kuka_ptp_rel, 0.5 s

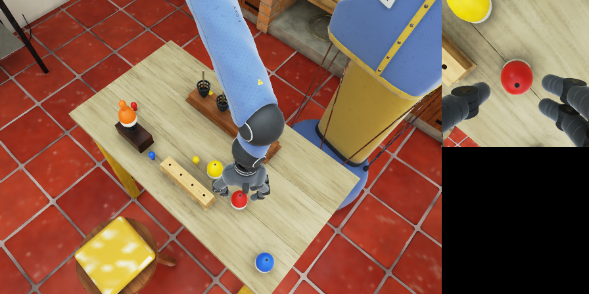R joints 105 10 -117 100 -64 11 33, 720 72 93, 0 0 -100, -83 56 0, 57, tips 0 -40 177, 15 39 179, -15 39 178. Torso joints 734. Base. Camera 981 292 992, -30 -36 -88, -80 60 2

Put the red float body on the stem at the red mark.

PTP_REL {A1 -2.98, A2 -0.66, A3 -1.88, A4 -1.19, A5 2.06, A6 -2.77, A7 -0.51}
GRIP(57.5)
